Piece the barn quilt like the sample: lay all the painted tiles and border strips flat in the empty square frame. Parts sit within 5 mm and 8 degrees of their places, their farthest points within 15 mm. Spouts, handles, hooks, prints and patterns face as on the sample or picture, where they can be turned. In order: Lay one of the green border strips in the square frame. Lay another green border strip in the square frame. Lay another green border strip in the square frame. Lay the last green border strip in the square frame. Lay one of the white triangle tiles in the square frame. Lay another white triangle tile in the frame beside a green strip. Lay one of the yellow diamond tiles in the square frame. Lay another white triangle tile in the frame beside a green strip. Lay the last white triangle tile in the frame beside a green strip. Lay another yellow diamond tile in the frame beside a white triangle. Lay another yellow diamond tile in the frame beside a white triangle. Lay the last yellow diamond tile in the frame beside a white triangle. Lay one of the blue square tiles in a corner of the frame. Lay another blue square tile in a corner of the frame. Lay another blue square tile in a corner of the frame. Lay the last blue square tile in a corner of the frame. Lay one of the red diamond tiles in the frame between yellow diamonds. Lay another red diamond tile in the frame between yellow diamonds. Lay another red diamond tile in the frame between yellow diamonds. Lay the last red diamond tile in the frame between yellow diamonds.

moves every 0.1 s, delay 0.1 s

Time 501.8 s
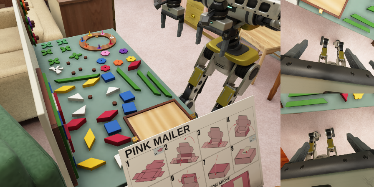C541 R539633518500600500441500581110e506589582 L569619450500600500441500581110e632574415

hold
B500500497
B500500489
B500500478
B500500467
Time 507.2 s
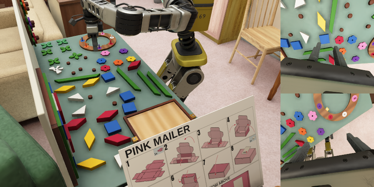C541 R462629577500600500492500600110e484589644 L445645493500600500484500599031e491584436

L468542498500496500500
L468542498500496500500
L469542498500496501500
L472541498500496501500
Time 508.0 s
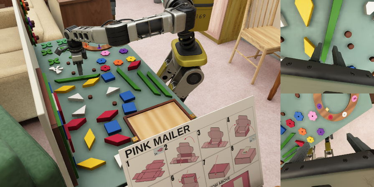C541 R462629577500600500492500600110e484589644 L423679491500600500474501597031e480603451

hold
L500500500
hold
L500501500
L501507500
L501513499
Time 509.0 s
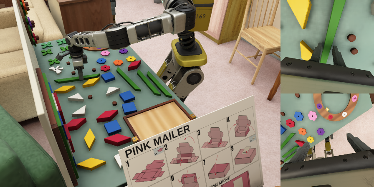C541 R462629577500600500492500600110e484589644 L423685491500600500474500597031e480608452

L500500500
hold
hold
L500499500
L500492500
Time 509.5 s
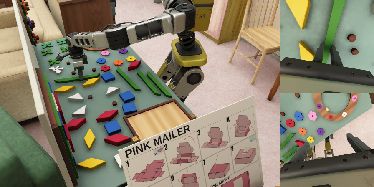C541 R462629577500600500492500600110e484589644 L423686491500600500474500597020e480608452

L501484499
L504476496500497500500
L509473491500492500500
L520480480500483500500e514483472
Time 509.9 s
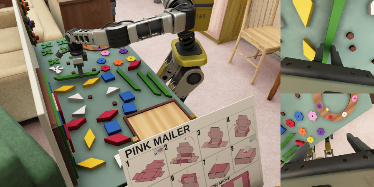C541 R462629577500600500492500600110e484589644 L424679490500600500472500596020e481604450

L531491469500474500500
L537497463501469499500
L538499461501467499500
L539501461500466499500
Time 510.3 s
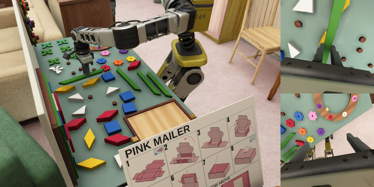C541 R462629577500600500492500600110e484590644 L436674478500600500440500580020e490599435

L539501461500466499500
L539500460500466500500
L539500460500466500500
L539500461500466499500
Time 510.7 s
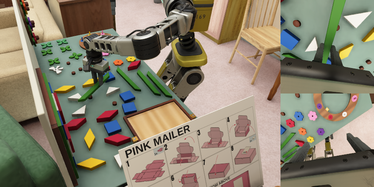C541 R462629577500600500492500600110e484590644 L454674461499600500408499540020e509598419

L538501461500466499500e549501482
L538501461500467499500e552501485
L539500461500467500500
L540500461500466499500
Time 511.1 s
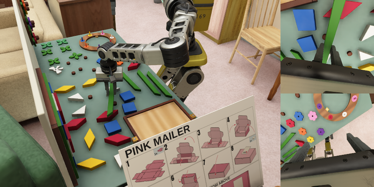C541 R462628577500600500492500600110e484589644 L471674444500600501401500489020e532599410

L539500461500466499500
L538501461499467499500
L539500461499467500500
L539500460500467500500e549509511
